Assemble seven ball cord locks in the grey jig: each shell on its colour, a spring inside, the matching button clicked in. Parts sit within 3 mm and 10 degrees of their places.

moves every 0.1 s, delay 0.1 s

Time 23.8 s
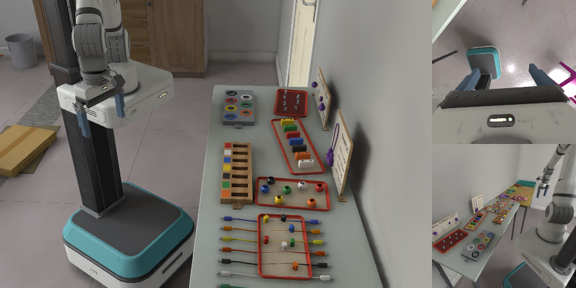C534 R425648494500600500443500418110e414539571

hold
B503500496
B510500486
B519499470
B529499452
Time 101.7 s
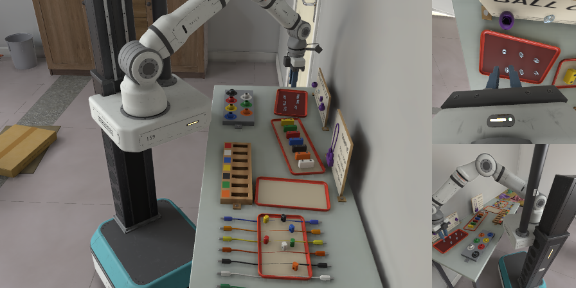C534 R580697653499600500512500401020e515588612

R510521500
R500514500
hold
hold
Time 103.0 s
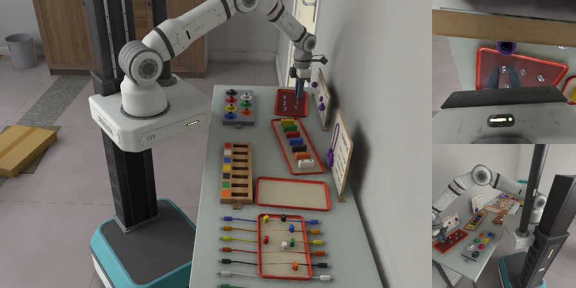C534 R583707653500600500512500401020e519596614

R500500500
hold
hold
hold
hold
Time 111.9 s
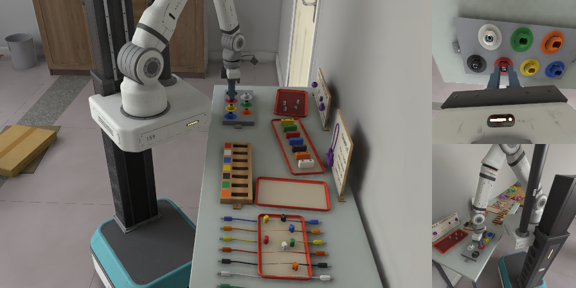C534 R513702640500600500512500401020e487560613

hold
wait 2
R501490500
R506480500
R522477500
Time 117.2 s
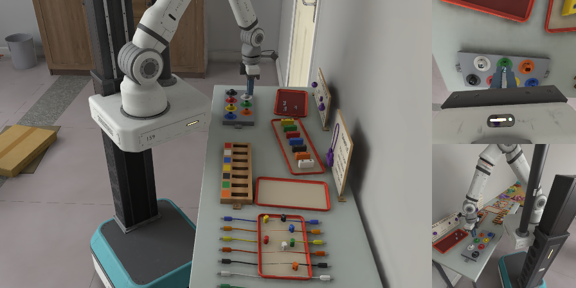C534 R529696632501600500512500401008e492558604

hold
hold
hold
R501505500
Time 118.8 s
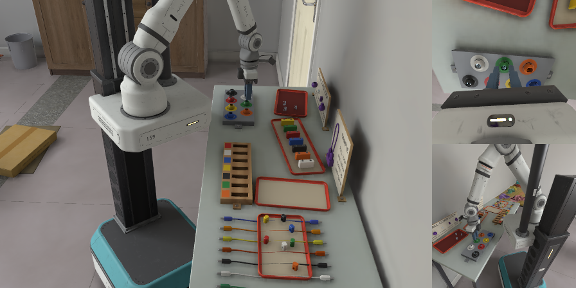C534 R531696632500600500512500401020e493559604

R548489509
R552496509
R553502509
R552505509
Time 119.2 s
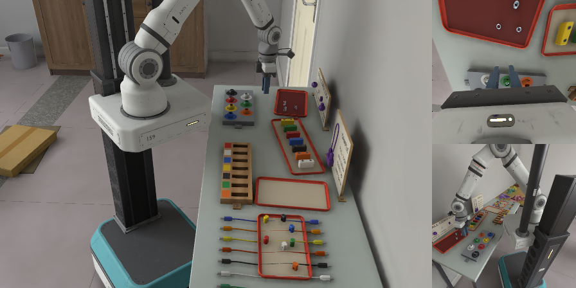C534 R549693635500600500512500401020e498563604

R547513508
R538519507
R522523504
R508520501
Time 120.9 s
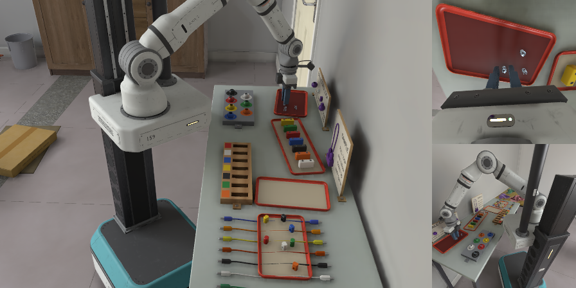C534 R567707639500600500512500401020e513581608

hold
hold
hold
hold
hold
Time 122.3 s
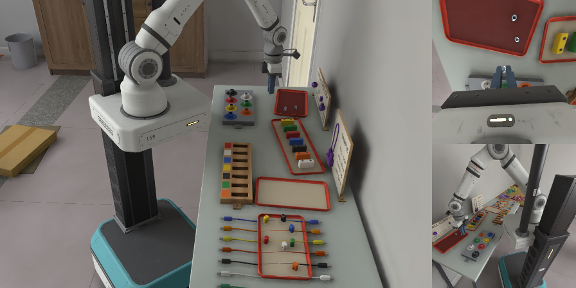C534 R546694633500600500512500401008e498562603

R444500485
R445500485
R446500486
R450502487
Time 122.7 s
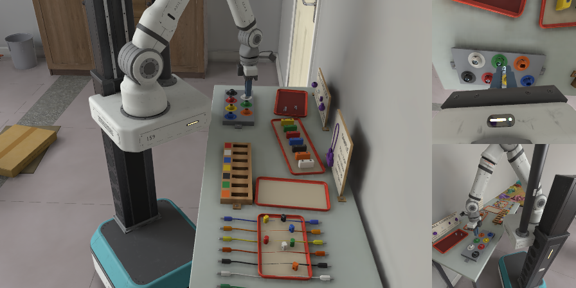C534 R523694627501600500512500401008e488554601

R465507491
R481512495
R493510498
hold
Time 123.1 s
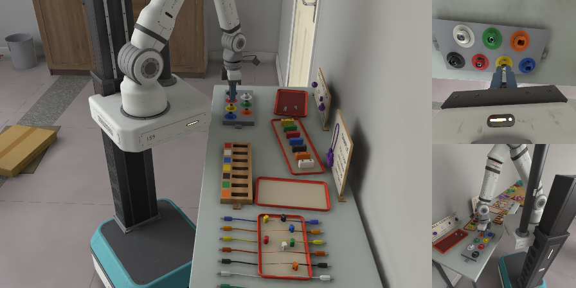C534 R512697624500600500512500401008e486553602

hold
hold
hold
hold
R500505500
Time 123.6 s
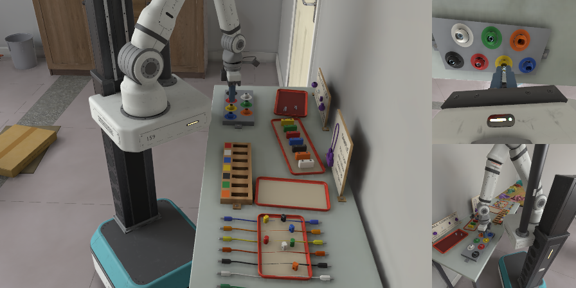C534 R512697624500600500512500401008e486553602

R500510500
R500512500
R500510500501499500512
R500506500
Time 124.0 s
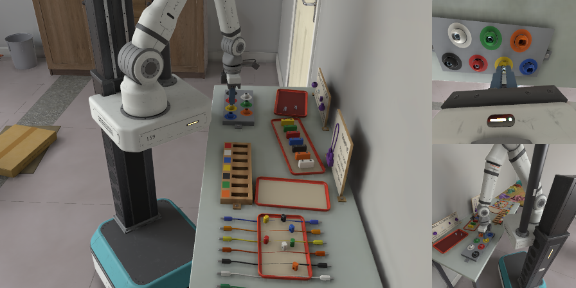C534 R513701624500600500512500401008e489556605

R500503500500500500500
hold
hold
hold
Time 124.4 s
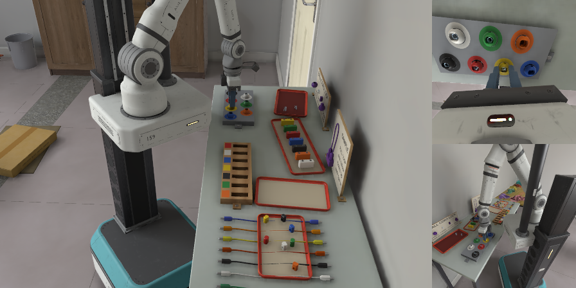C534 R513702624500600500513500401020e489557605

hold
hold
R501490500
R505481500
R520478501
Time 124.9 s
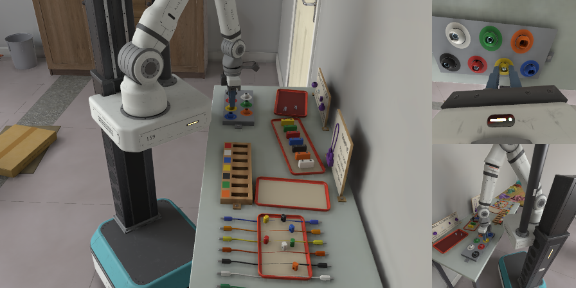C534 R513701624500600500513500401020e488556604

R537482503
R550489504
R554496504
R555500504
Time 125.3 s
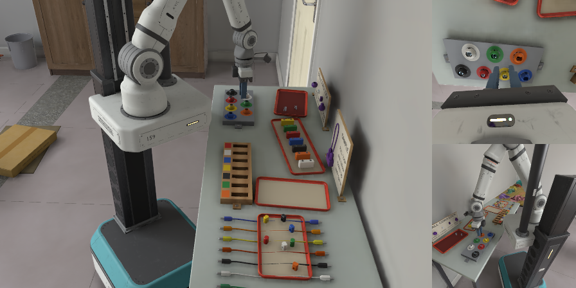C534 R526693625500600500513500401020e489554600

R556501504
R556501504
R556501504
R556502504
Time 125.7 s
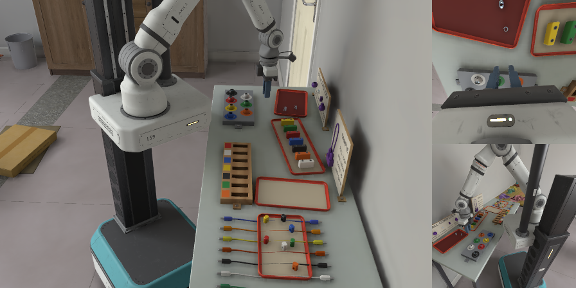C534 R552693628500600500513500401020e503565600

R554504504
R549512504
R540520503
R524523502
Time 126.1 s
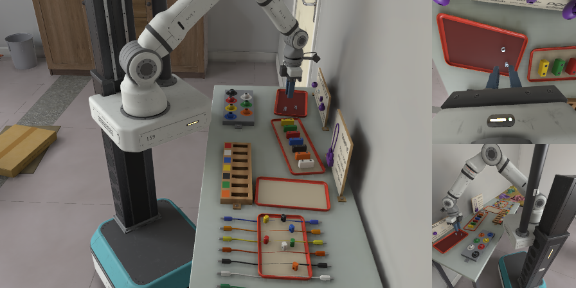C534 R573697629500600500513500401020e514577600

R509521501
R500512500
R499505500
hold
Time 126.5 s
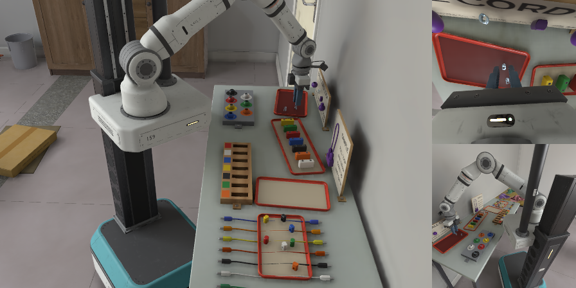C534 R577703630500600500513500401020e517582601

hold
R500503500
R500506500
R500508500
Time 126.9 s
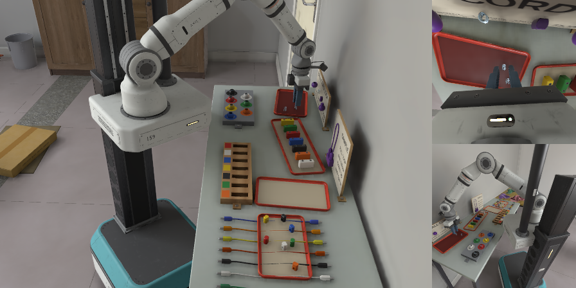C534 R577704630500600500513500401020e517582601

R500507500
hold
hold
R500500500500500500487
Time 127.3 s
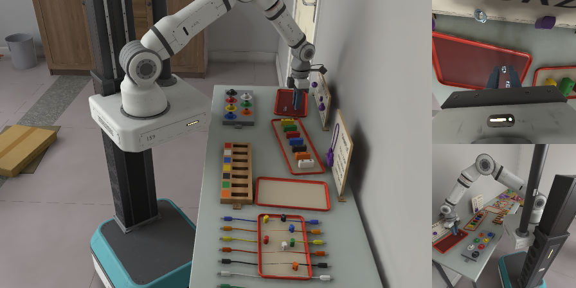C534 R577707630500600500513500401020e518584602

hold
hold
hold
hold
hold
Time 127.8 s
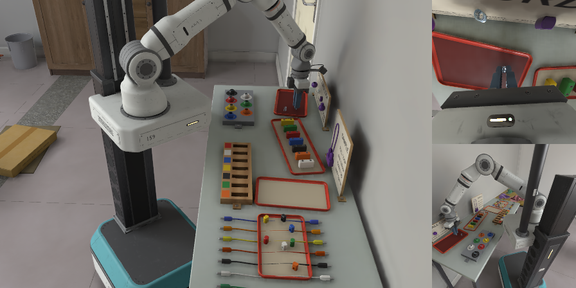C534 R577707630500600500513500401009e518584602

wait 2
R500491500
R498480500
R488470497
R476468493
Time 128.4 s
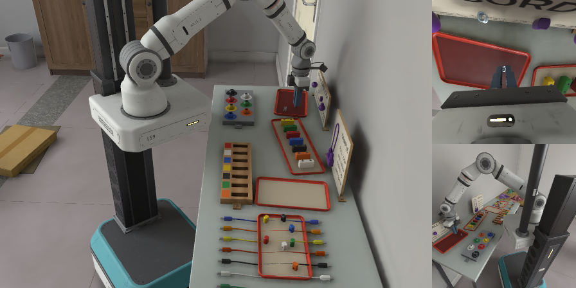C534 R577702630500600500513500401008e515578601

R462476489
R453488487
R448496486
R448499486
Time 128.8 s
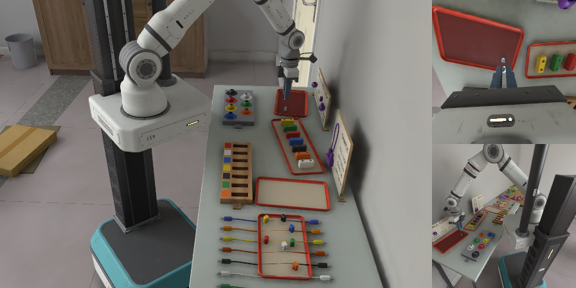C534 R560694625501600500513500401008e504565597

R447500486
R448500485
R449500486
R454502487
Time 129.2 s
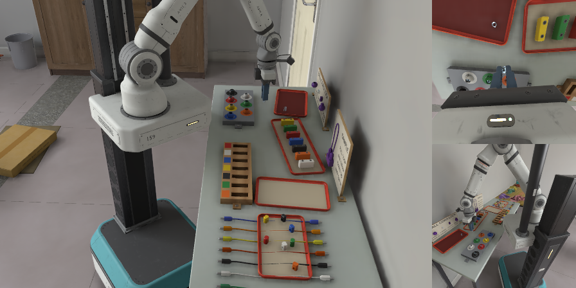C534 R539694619501600500513500401008e495556595

R468507491
R484512495
R494510499
hold
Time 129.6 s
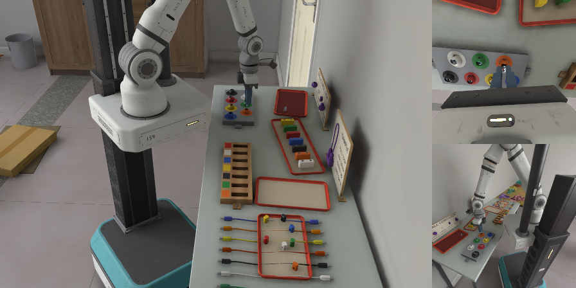C534 R527697615500600500513500401008e493555596

hold
hold
R500505500
R500509500
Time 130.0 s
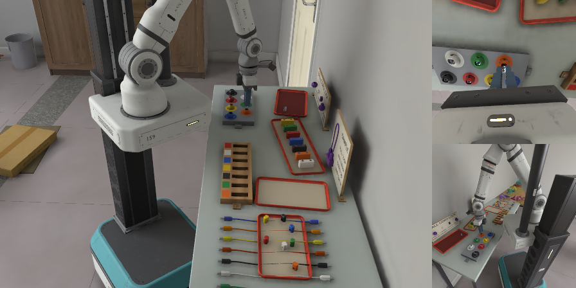C534 R527697615500600500513500401008e494556596

R500512500
R500511500500500500513
hold
R500502500
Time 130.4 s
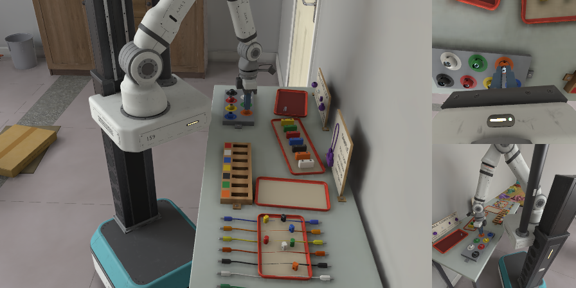C534 R527702615500600500513500401008e497558598

hold
hold
hold
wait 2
R501491500
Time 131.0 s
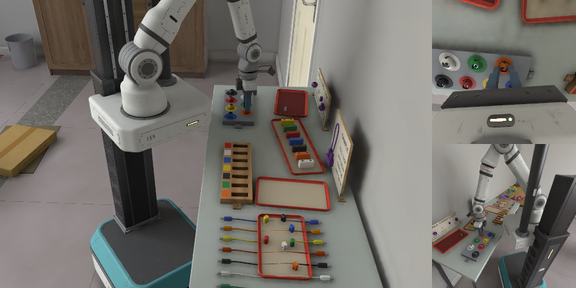C534 R527702615500600500513500401021e497558598

R504481501
R519478505
R535481510
R548490513
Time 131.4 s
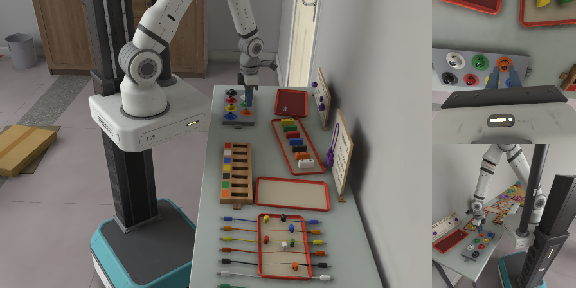C534 R530696616500600500513500401021e494555596

R552497514
R553502515
R552505515
R547512513
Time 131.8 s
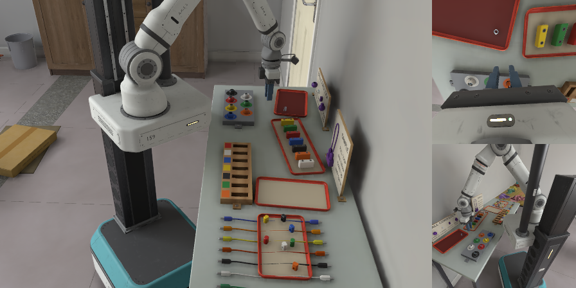C534 R553694623500600500513500401021e504564598

R539519511
R522523507
R508521503
R500512500
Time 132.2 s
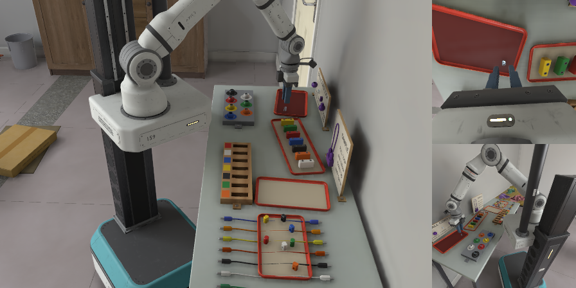C534 R566701627499600500513500401021e512575600

hold
R500500500
hold
R500501500
R500503500
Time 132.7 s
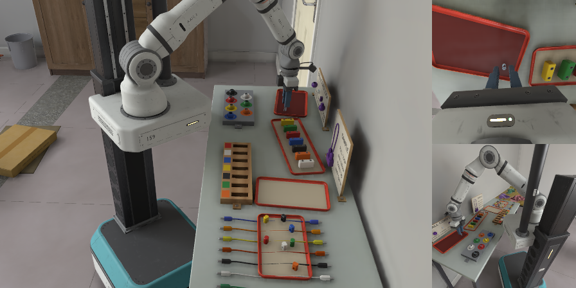C534 R566704627500600500513500401021e513575601

R500506500
R500508500
R500508500
hold
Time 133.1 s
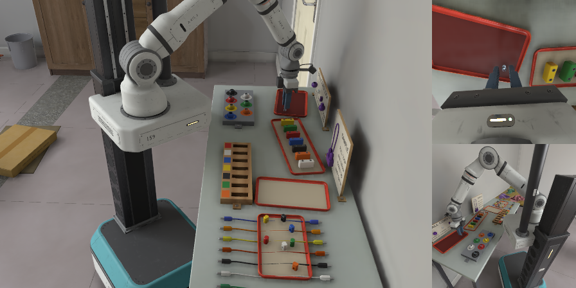C534 R566706627500600500513500401021e514577601

hold
hold
R499500500500500500486
hold
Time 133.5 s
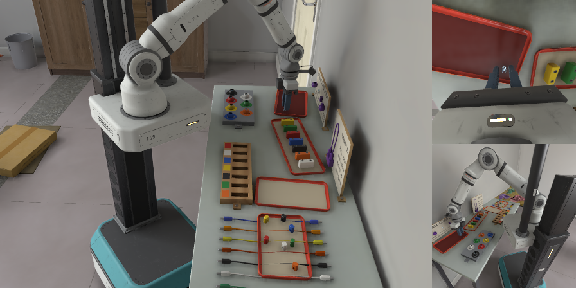C534 R566707627500600500513500401021e514577601

R500500500
hold
hold
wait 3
R500489500
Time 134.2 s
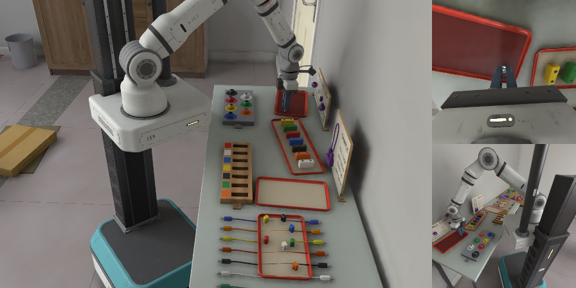C534 R566707627500600500513500401008e514577601

R498478499
R486469495
R471469490
R456477486
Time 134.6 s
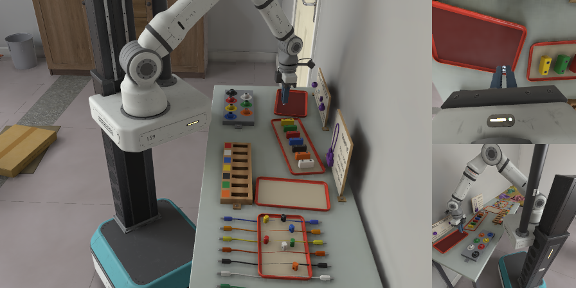C534 R561696625500600500513500401008e507568598

R448489483
R445497482
R445500482
R444500481
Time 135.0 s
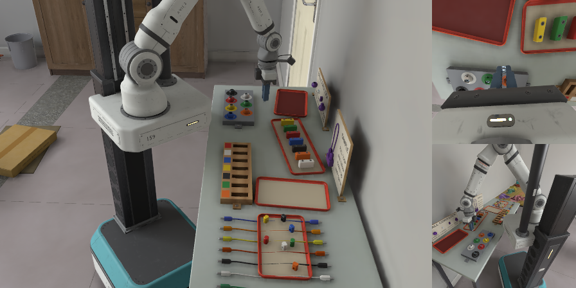C534 R539693617501600500513500401008e496557595

R444500481
R446500482
R450502484
R465507489
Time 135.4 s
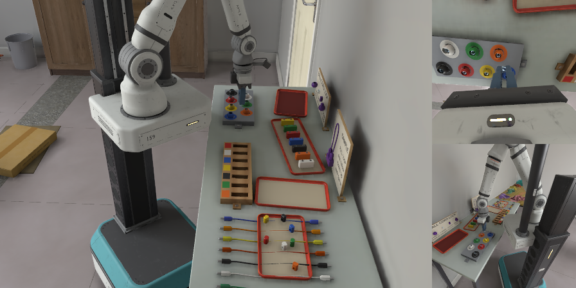C534 R516694610501600500513500401008e487550592

R481512494
R493510497
hold
hold
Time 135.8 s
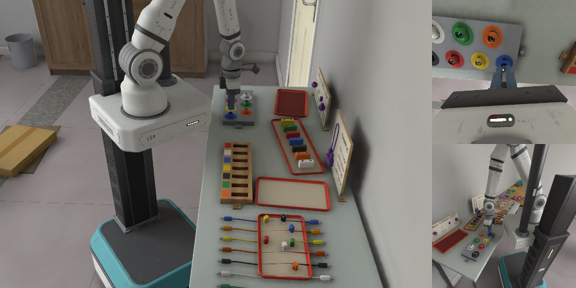C534 R511697608500600500513500401008e488551594

hold
hold
hold
R500505500
R501510500
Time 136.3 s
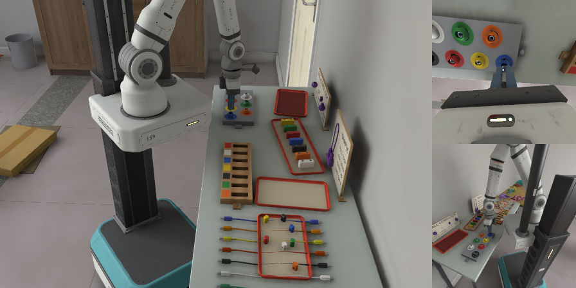C534 R511697608500600500513500401008e488551594

R501512501
R500510500500500500513
R499506500
hold
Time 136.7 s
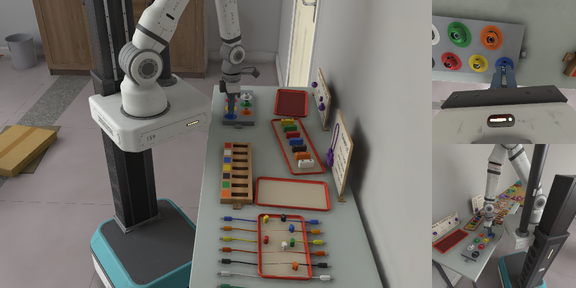C534 R511702608500600500513500401015e492554596

hold
hold
hold
R501490500
R502479497500499500500
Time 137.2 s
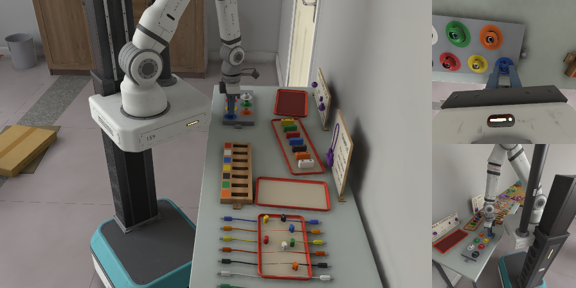C534 R511702608500600500513500401021e491553596

R508473485500497500500
R516475471500494500500
R523484458500493500500
R524494450500493500500
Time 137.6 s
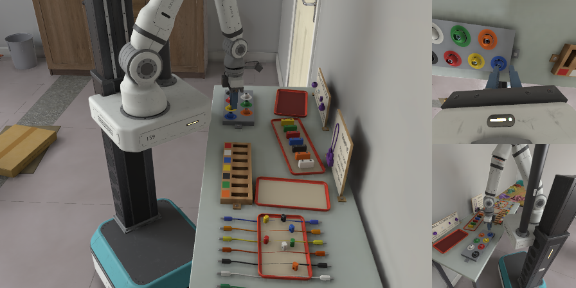C534 R516692600500600500518500402021e486547584

R521499446500493500500
R518500444500493500500
R514500443499493500500
R512501443499493500500
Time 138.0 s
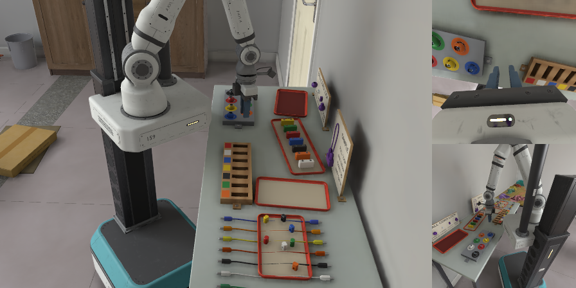C534 R524691581500600501527501404021e489547574

R510501443499493500500
R508501442500493500500
R507501441500493500500
R506501441499493500500
